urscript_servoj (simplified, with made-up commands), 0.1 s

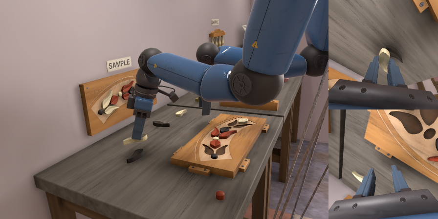R joints -19 -4 106 -22 -96 -21, 441 -179 72, 22 -32 -92, -55 74 -38, 40. L joints -18 11 90 -11 -88 52, 539 110 68, 26 12 -96, -56 83 -5, 24. Torso joints 746. Base. Camera 68 689 366, 51 -81 -30, -85 -52 -7
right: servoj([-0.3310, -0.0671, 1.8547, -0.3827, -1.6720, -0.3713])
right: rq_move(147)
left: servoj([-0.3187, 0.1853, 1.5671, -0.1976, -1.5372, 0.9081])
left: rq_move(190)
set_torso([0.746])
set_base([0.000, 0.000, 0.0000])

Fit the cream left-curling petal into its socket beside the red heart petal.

right: servoj([-0.3205, -0.0231, 1.8093, -0.3630, -1.6091, -0.2204])
left: servoj([-0.3279, 0.1173, 1.6524, -0.1645, -1.5171, 0.7546])
left: rq_move(255)
set_base([0.000, 0.000, 0.0001])
